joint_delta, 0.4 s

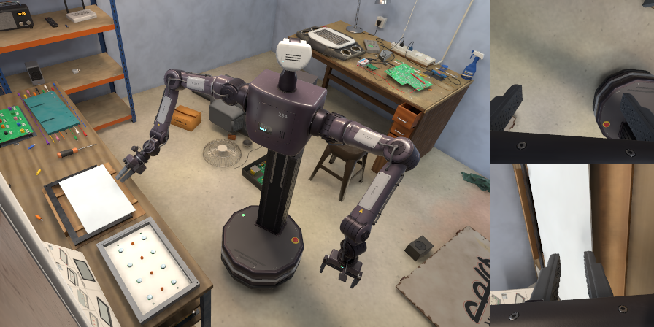R joints 9 86 -71 85 30 -17 11, 445 -620 827, 80 -32 -51, -47 19 -86, 26. L joints -49 122 13 95 -48 16 119, 439 455 897, 0 0 -100, 0 -100 0, 110. Torso joints 765. Base. Camera 1204 384 2069, -66 -30 -69, -48 87 7

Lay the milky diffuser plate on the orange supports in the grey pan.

R499486500485507503497500
